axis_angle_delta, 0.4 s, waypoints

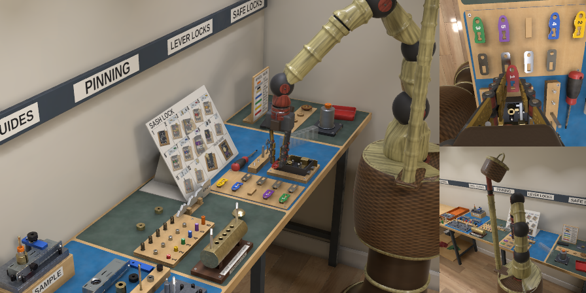R 409 302 95, 1 2 -100, 100 1 1, 25. Base. Camera -405 2231 1137, 43 -79 -43, -88 -48 0

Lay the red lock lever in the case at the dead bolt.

position: -4.4 -10.5 0.8; rotation: -0.90 0.44 -0.03 0.7; gripper: 1.8
base: 0.0 0.0 0.0
